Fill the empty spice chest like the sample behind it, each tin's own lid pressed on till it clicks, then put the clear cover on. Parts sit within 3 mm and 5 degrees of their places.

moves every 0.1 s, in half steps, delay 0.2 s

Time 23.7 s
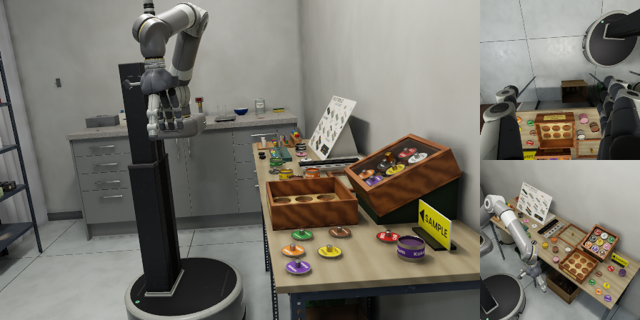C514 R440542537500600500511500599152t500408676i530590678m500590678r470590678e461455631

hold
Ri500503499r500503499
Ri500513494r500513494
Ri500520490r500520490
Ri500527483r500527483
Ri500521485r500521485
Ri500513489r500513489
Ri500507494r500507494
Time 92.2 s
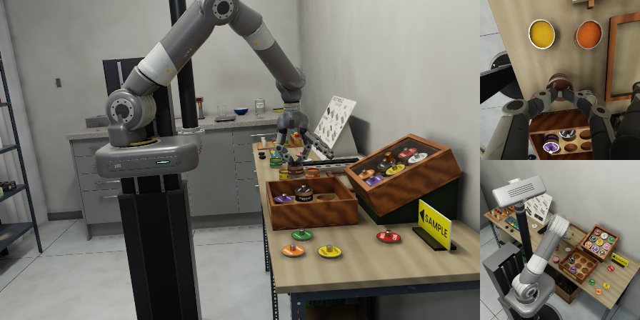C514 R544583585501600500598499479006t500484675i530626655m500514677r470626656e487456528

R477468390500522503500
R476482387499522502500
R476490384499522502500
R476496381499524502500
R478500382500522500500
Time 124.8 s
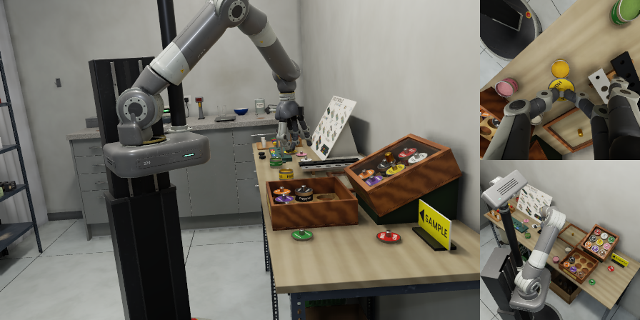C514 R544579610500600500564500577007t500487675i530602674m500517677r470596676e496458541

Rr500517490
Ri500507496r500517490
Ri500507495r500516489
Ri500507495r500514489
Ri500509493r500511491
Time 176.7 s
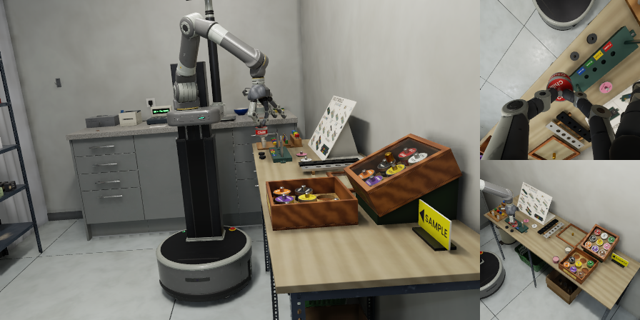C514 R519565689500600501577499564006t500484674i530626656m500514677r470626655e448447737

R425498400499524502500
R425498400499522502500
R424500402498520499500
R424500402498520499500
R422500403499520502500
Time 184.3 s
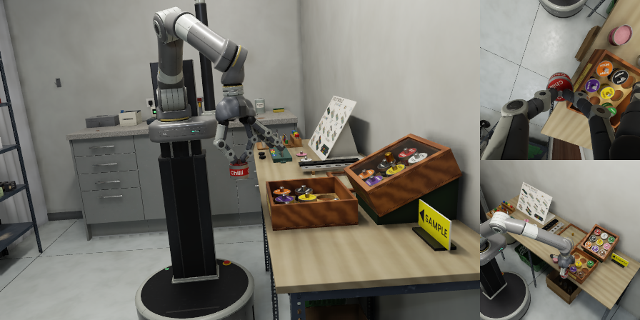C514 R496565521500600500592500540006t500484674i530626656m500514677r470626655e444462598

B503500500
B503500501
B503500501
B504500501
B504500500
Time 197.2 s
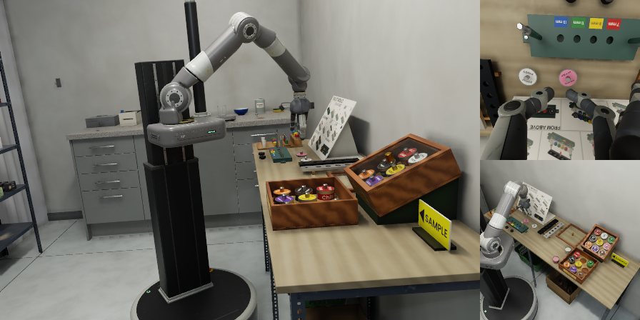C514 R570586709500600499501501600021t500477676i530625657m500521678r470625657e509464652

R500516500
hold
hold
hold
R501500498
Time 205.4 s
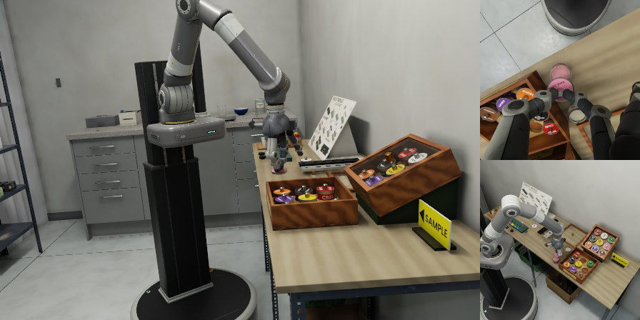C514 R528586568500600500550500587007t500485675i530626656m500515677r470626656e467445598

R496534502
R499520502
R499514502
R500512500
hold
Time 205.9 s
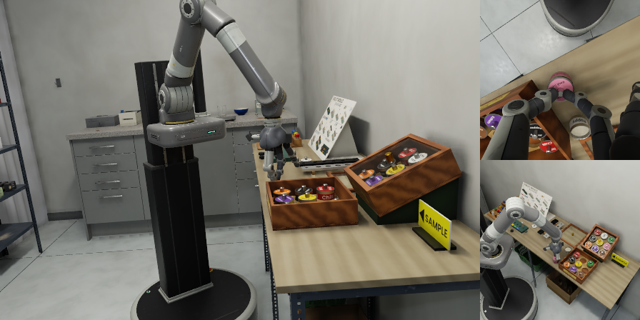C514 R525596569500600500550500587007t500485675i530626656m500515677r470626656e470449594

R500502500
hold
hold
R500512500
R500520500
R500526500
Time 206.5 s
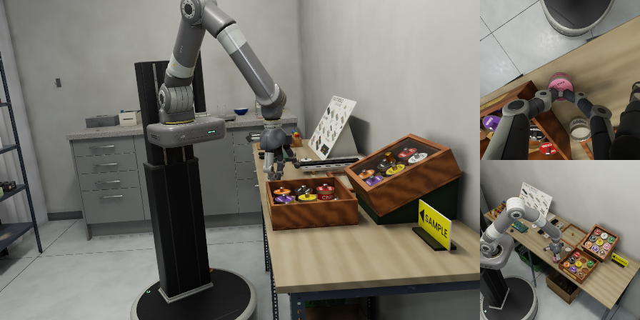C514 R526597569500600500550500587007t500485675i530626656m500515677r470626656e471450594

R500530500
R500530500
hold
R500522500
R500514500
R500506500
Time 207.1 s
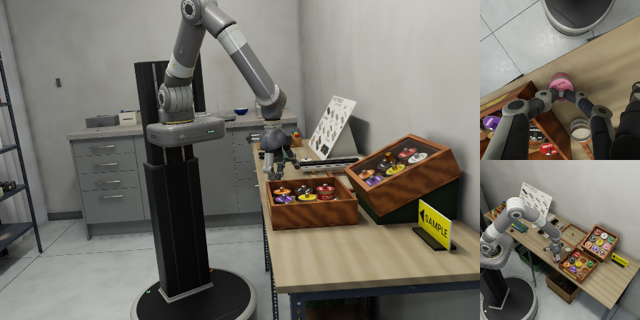C514 R525598569500600499550501587006t500486674i530626656m500516676r470626656e472450594

R500502500
R500500500
hold
hold
hold
hold
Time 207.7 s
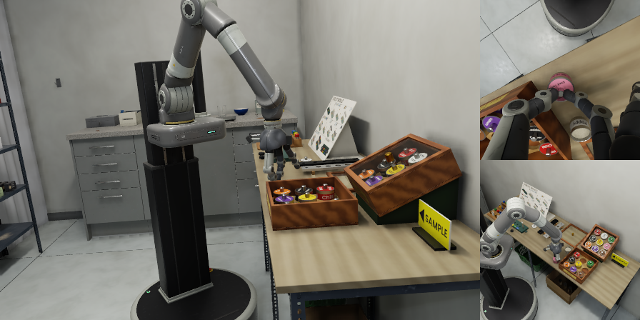C514 R526597569500600500550500587007t500485674i530626656m500515677r470626656e471450594

R500502500
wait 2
R500500500
R500494500
R500476500
R501454498
R504428490500502500500
R508408478500504500500
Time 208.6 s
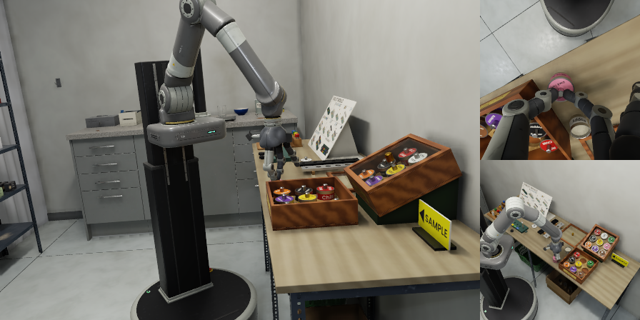C514 R526594569500600500550500587007t500485675i530626656m500515677r470626656e470449595

R515404455500506500500
R521414433502508501500
R529436409502508501500
R534458394500510500500
R536480388500510500500
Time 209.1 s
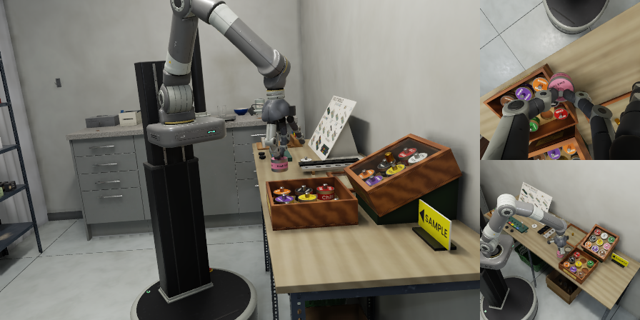C514 R529571557500600500554500584007t500485675i530626656m500515677r470626656e462443600

R537492387500508500500
R537498387500508500500
R536500388498508499500
R534506397497508500500
R529512409497506500500
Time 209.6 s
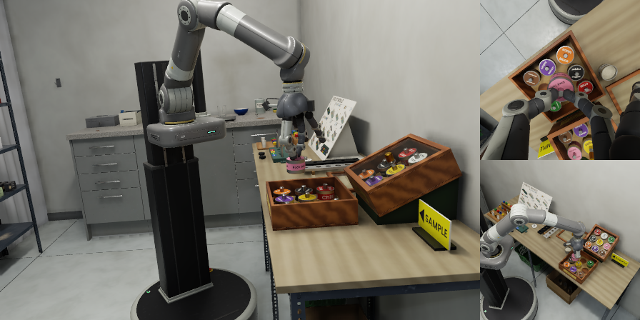C514 R539566527500600501561499579007t500485675i530626656m500515677r470626656e469455585

R525522432
R515530452497502497500
R507530477
R502526494
R502516501
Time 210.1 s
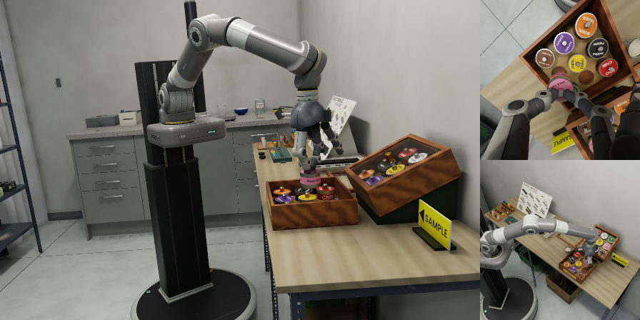C514 R545572507500600501564500577007t500485675i530626656m500515677r470626656e478473573

hold
R500500500
hold
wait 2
R498516499
R497536497
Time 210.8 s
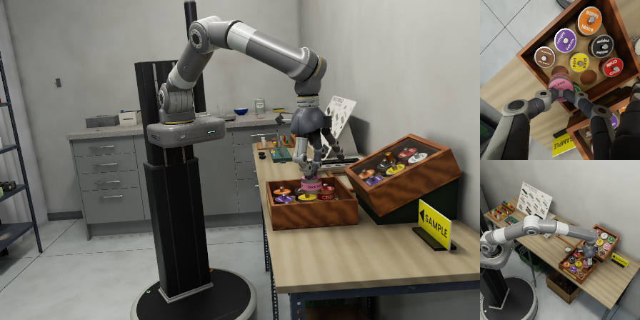C514 R546575507500600500564500577007t500485675i530626656m500515677r470626656e478474572

R497554497
R498562499
R500558500500500500500
R500548500
R500534500
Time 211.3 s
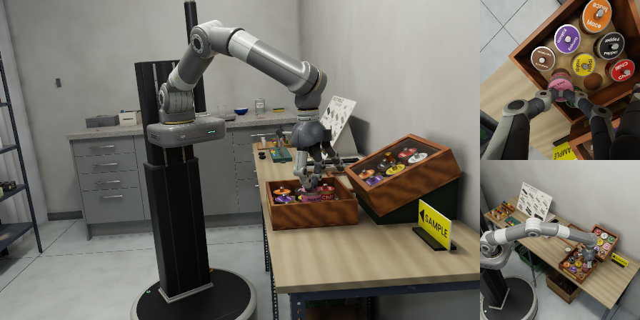C514 R545586506500600500564500577007t500485675i530626656m500515677r470626656e479479570

R499524502
R500516500
R500516500
hold
R499504502
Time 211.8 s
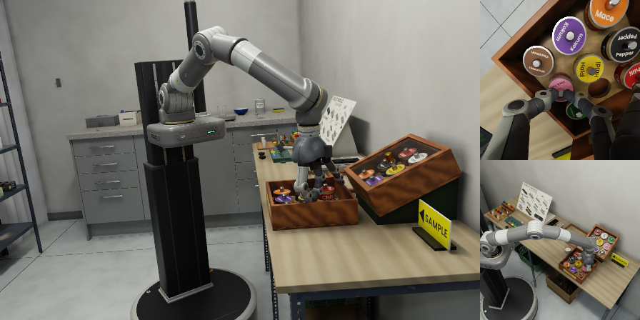C514 R545595506500600500564500577007t500485675i530626656m500515677r470626656e481484568

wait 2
R497502500t500514494m500477490
R497500500t500499500m500499500
R500498500t500498500m500501500
Rt500498500m500502500
R500498500t500497500m500503500
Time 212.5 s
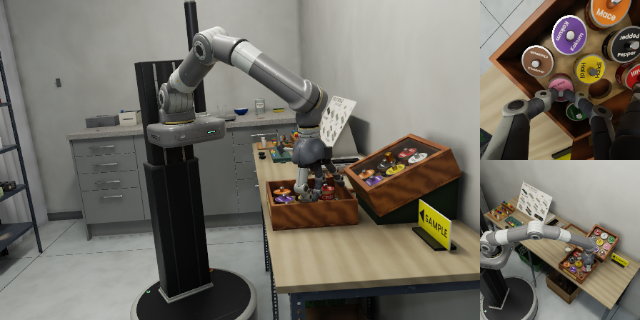C514 R545595506500600500564500577010t500484675i530626656m500517677r470626656e481484568

R498494499t500493500m500506500
Rt500492500i500499501m500506500r500499501
Rt500493501
hold
Rm500501501
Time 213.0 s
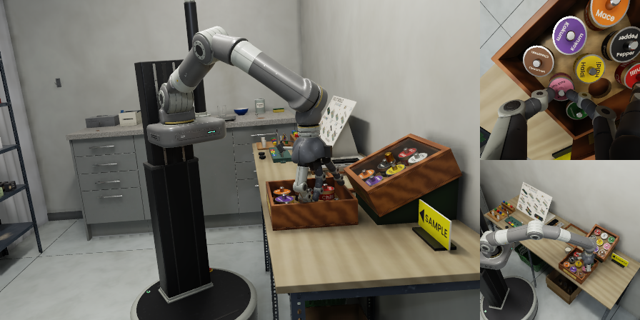C514 R545595506500600500564500577022t500478675i530626656m500523677r470626656e480483568

R499496502t500502500m500497500
R500478503t500504499i500499501m500495499r500499501
R501462508t500513496i500495504m500481493r500495504
R504458532500498500500t500503499i500499500m500495499r500500501
R509466563500494500500t500510497i500496503m500486495r500496504
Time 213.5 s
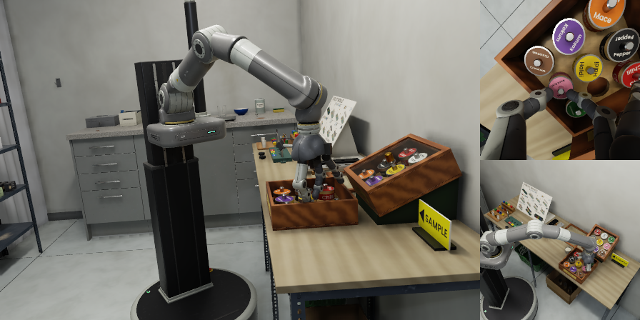C514 R545592507500600500564500577021t500477675i530624657m500521677r470624657e480482568

R515478593500492500500t500495502i500503497m500509504r500503498
R517490615502490501500
R517496624502488501500r500502498
R517498624500488500500
R517498624500486500500
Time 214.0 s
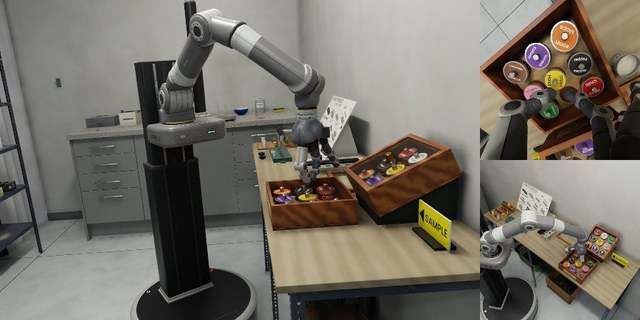C514 R549585529500600500558500581017t500479675i530624657m500519677r470624657e479468577

R514500624502486501500r500503498
R516500622502486501500
R517500624502484501500r500502498
R517498624502484501500
R517500624503484500500
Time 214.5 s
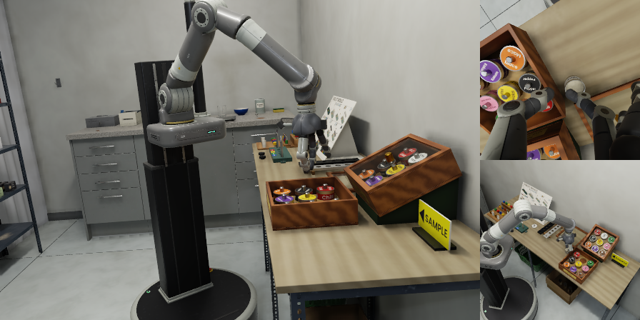C514 R553585563500600499547501588021t500477676i530624657m500521678r470624657e480457591

R517500624501482498500
R516500622500482500500
R517498624502484501500
R517500624502484501500
R516500622500484500500
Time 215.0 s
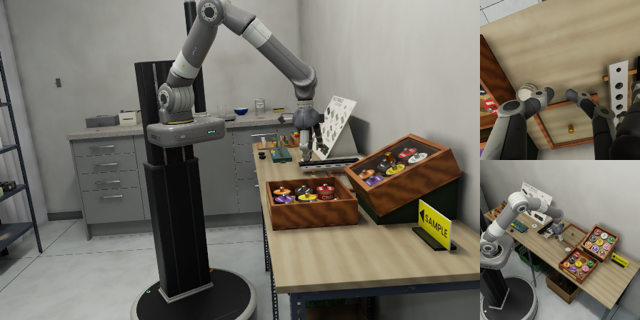C514 R558585597500600499532501595021t500477676i530624657m500521678r470625657e484451603

R514500624501484498500
R516498622503484500500
R516498622502484501500
R517500624500484500500
R517500624501486498500
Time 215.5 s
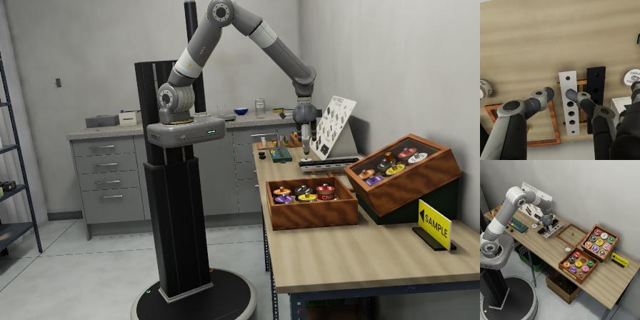C514 R563585631500600500518500598021t500477676i530624657m500521678r470625657e490451615

R516500622501486498500
R516500622500488500500
R515500614500490500500
R514500602501490498500
R510502583503492500500
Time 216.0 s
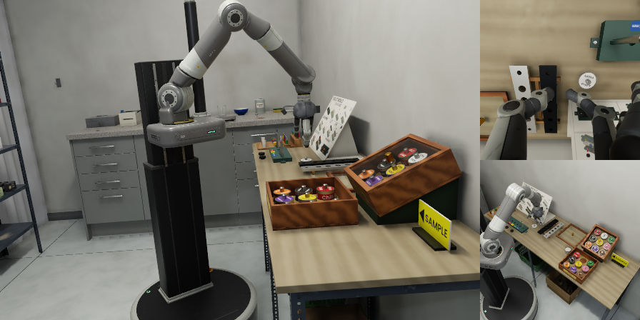C514 R568585665500600499505501600021t500477676i530624657m500521678r470625657e499454629

R507508565
R505516536501498498500
R501520514
R499514502
R498506499
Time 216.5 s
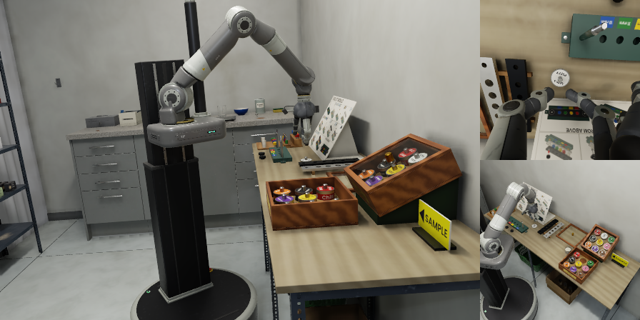C514 R571588683500600500500500600021t500477676i530624657m500521678r470625657e505459638

R500502500500500500500
hold
hold
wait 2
R498498499
hold
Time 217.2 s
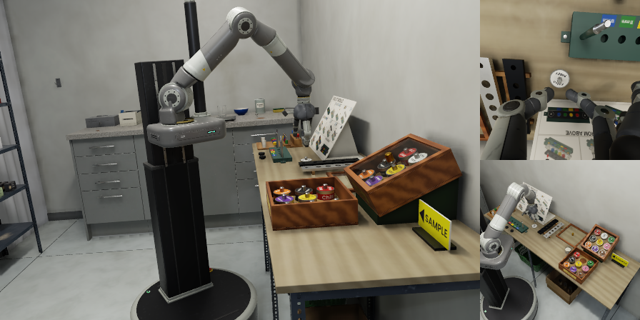C514 R571589683500600500500500600021t500477676i530624657m500521678r470625657e506460639

hold
hold
R500518500
R498538499
R498552499
R498556499
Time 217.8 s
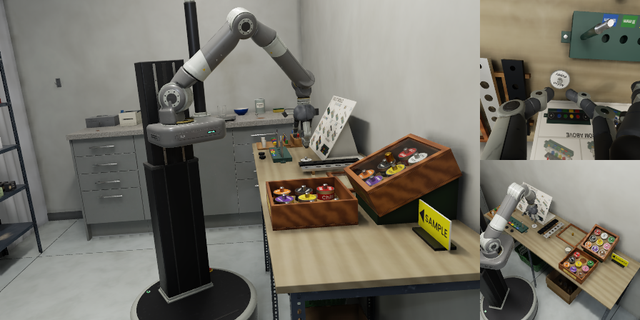C514 R570592683500600500500500600021t500477676i530624657m500521678r470625657e507460639

R498550499
R500536500
R500524500
R500516500
R500508500
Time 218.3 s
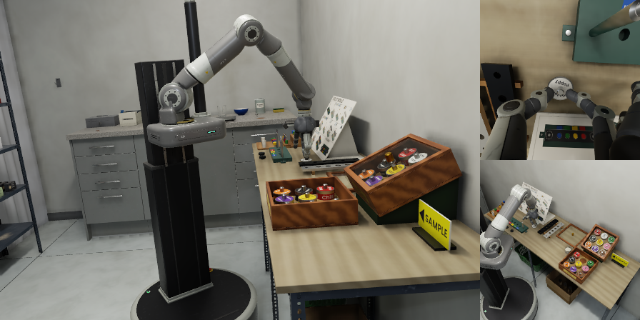C514 R570604683500600500500500600021t500477676i530624657m500521678r470625657e512467640

hold
hold
R498500499t500504500m500495500
R498498499
Rt500504500m500495500
R500498500t500504500m500495500
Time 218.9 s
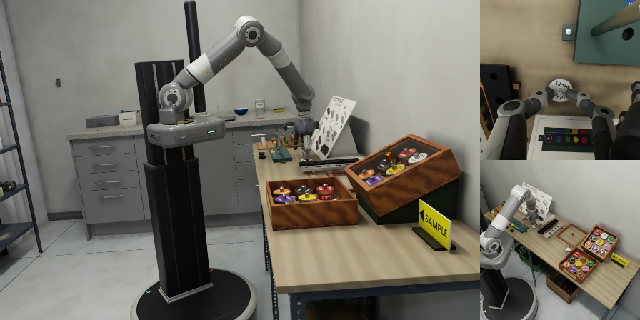C514 R570606683500600500500500600017t500478676i530624657m500519678r470625657e513468640

Rt500504500m500495500
Rt500504498i500500501m500493497r500499501
Rt500514493i500498503m500477488r500494505
Rt500524488i500493506m500463478r500493506
Rt500528486i500493506m500459475r500493506
Ri500492506r500492506
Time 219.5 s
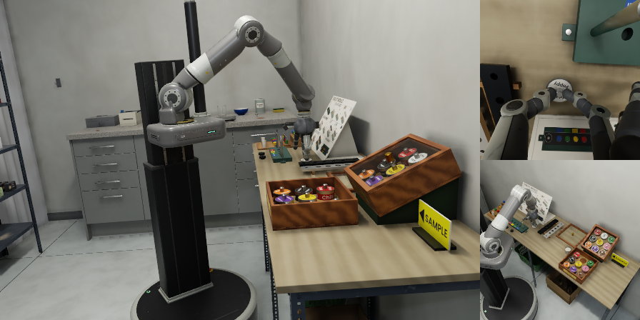C514 R570605683500600500500500600008t500482675i530625657m500514677r470623658e513468640

R500496500i500492506r500492506
R500484500i500492506r500492506
R500466497i500492505r500492505
R498438490500506500500i500492505r500492505
R498416477500514500500i500492505
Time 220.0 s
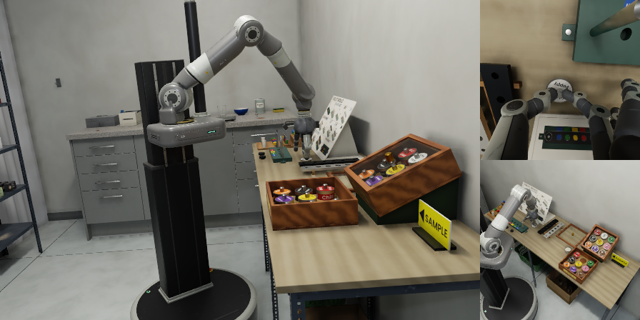C514 R570604683500600500500500600007t500483675i530612667m500513677r470611668e512467640

R497412452500522500500i500492505r500494503e449446482
R496418428502528501500
R498434405500532503500i500496502r500496502
R495452390499536502500r500496502
R494468381499540502500
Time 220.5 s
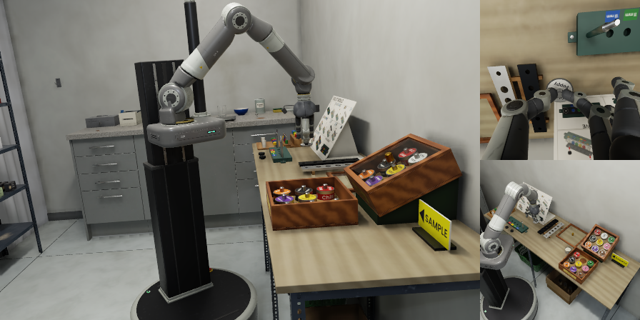C514 R570584673501600500515499599007t500483675i530601674m500513677r470601674e500454635

R494478381499540502500i500498501r500497501
R494486378500542500500
R494492378500544500500r500498501
R496498377499544502500
R496500377499544502500
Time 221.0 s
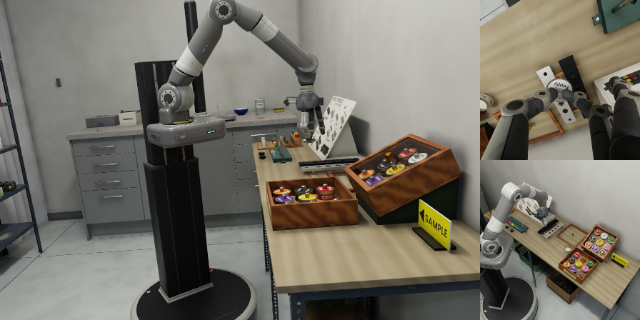C514 R568575641500600500551500586007t500483675i530598675m500513677r470596676e489447625

R493500377499542502500
R493498377500542500500
R494500378500542500500
R496502377498540499500
R494502378497536500500
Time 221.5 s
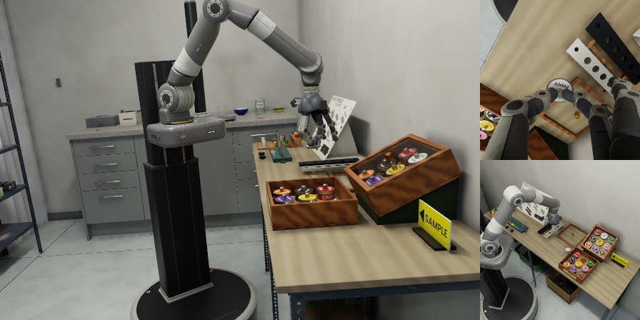C514 R566574607500600500581500558007t500483675i530597676m500513677r470595676e486448615

R493498380499534502500
R494498388500530500500
R497500400498524499500
R497504418498518499500
R497508436498512499500
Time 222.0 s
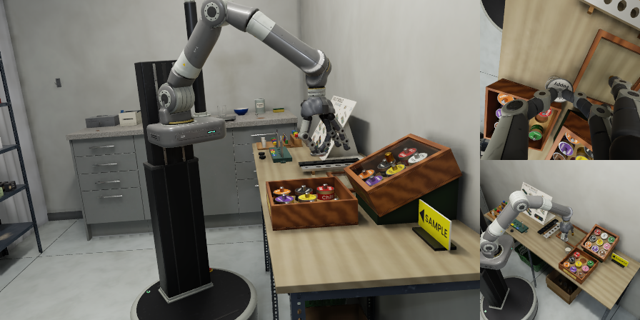C514 R564574574499600500596500527007t500483675i530597676m500513677r470595676e487453605

R496516465
R498520487
R500516500
hold
hold
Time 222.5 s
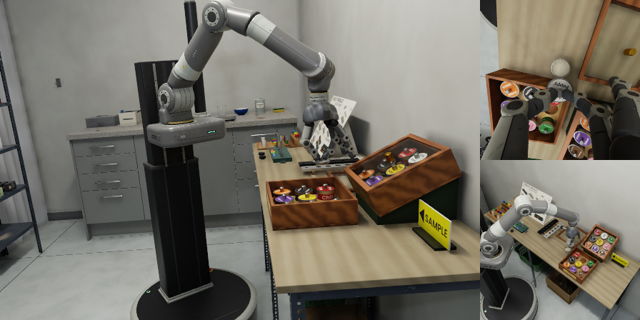C514 R564578560500600500598500518007t500483675i530597676m500513677r470595676e488458598

hold
R500500500i500515491r500516491
Ri500517490r500517490
Ri500517489r500517490
Ri500515489r500516488
Ri500512490r500515488
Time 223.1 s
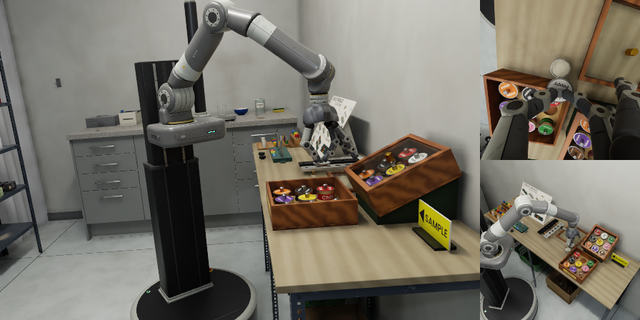C514 R564579560500600500598500518007t500483675i530609669m500513677r470607670e488458598

Ri500509492
R500500500502502501500
hold
R500500500500500500500
hold
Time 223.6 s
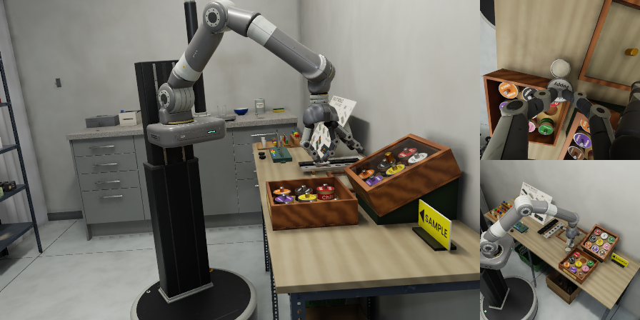C514 R564579560500600500598500518007t500483675i530625656m500513677r470626656e489458598

hold
R498516506
R497534513
R495548524
R495552530
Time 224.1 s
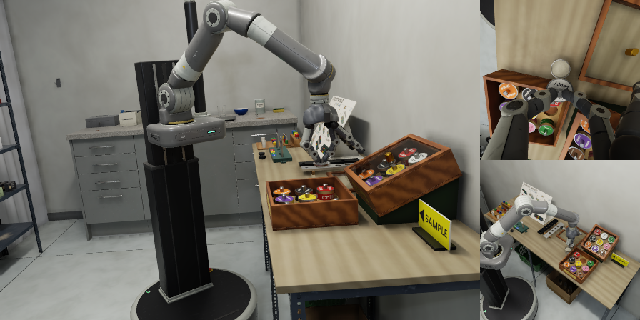C514 R564580561500600500598500518007t500483675i530626655m500513677r470626656e489458598

R496550526
R498544514
R498534506
R500522500
R500514500
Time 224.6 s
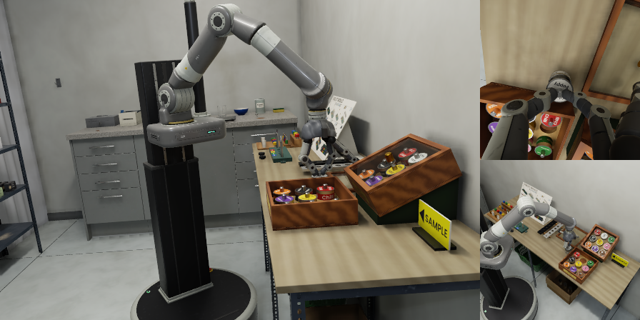C514 R563593567499600500598501518007t500483675i530626655m500513677r470626656e493462598

R500514500
hold
hold
R500504500
hold
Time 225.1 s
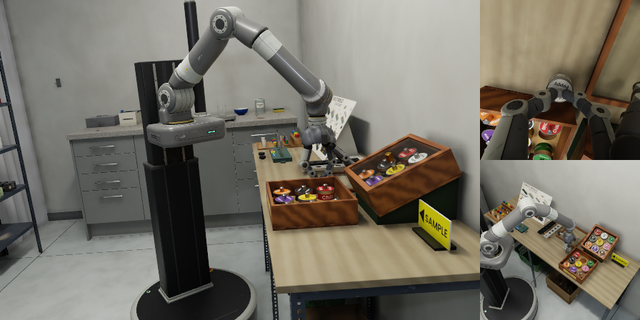C514 R563597567500600500598500518006t500483675i530626655m500513677r470626656e494464597

hold
R500512500
R500520500
R500526500
R500530500
R500532500
R500530500
R500524500
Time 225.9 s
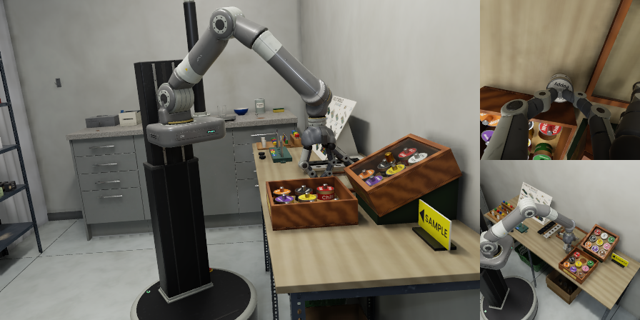C514 R563598567500600500598500518006t500484674i530626655m500513677r470626656e495464597

R500514500
R500508500
R500502500
hold
hold
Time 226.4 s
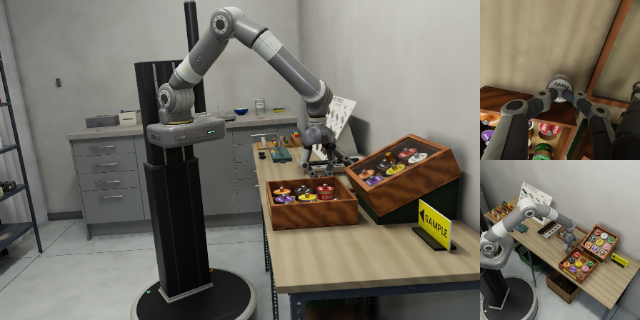C514 R563597567499600500598501518006t500484674i530626655m500513677r470626656e494464597

R500500500
R500494500
R500476500
R498454499500504500500
R494428498500522500500
R491408495500540500500
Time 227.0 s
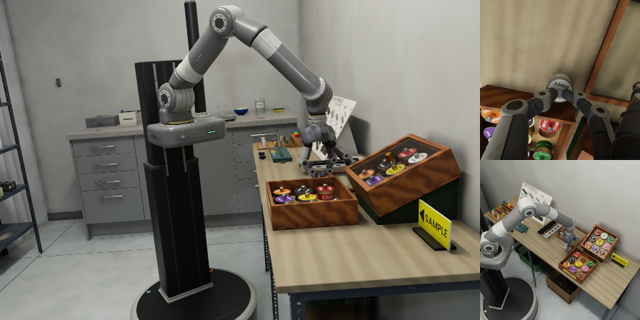C514 R563594567500600500598500517006t500483674i530626655m500513677r470626656e493463597

R479406490500552500500
R465422483500560500500
R450452472500562500500
R440478459502562501500
R445494444502564501500
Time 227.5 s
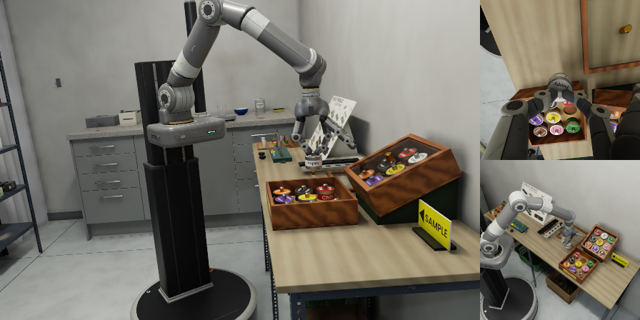C514 R557572564500600499596499473006t500483674i530626655m500513677r470626656e485451605

R460500431500566500500
R478502422500566500500
R493500417502566501500
R511500414500566500500
R527500417499564502500
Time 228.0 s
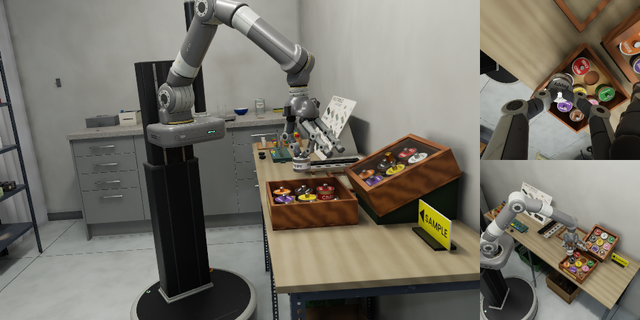C514 R546571546500600500562500421006t500483674i530626655m500513677r470626656e482450603

R549500431499560502500
R566502446498554499500
R565506461498540499500
R552508474498526499500
R529514485498512499500
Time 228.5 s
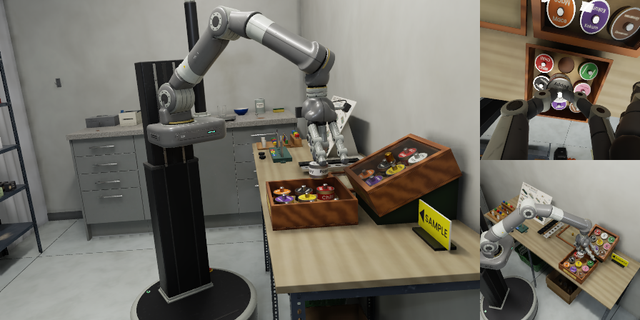C514 R557571527499600501509501400006t500483674i530626655m500513677r470626656e493465594

R510518495
R501514498
R500506500498500499500
hold
hold
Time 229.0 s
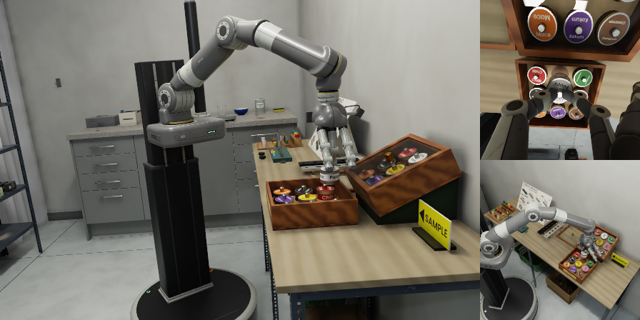C514 R563575524500600501501501400006t500483674i530626655m500513677r470626656e499473591

hold
hold
R500518500
R500536500
R501554498
R501560498
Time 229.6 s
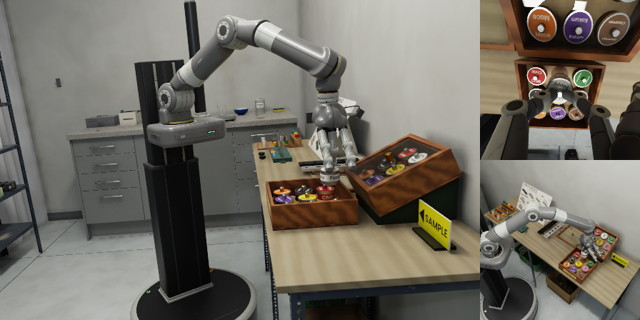C514 R563576524500600500500500400006t500483674i530626655m500513677r470626656e499473591

R500558500
R500546500
R499534502
R499524502
R498518499
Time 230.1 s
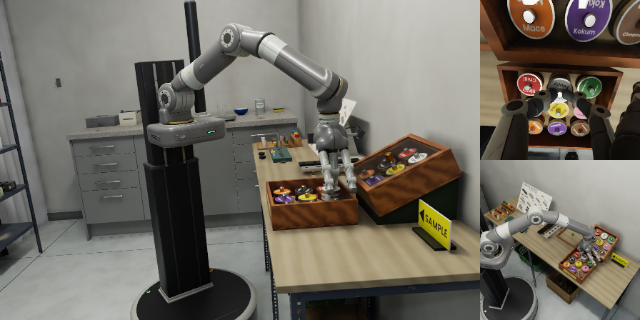C514 R563591524500600500500500400006t500483674i530626655m500513677r470626656e502480589

R498514499
R500508500
hold
hold
R500502500t500514494m500478490
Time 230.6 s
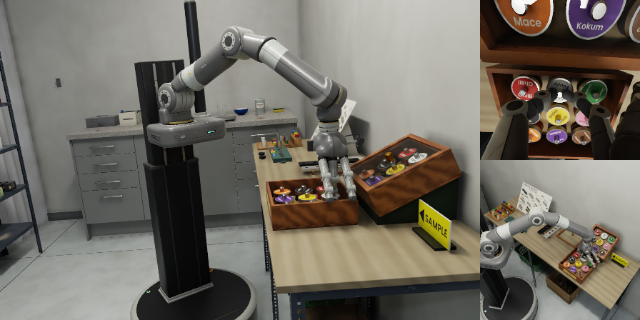C514 R563596524500600500500500400006t500484674i530626655m500513677r470626656e502482588

R500500500t500501500m500499500
R500498500t500498500m500501500
Rt500497500m500502500
R500496500t500497499m500503499
R500494500t500493500m500508500
Ri500499501m500508500r500499501
Rt500495501
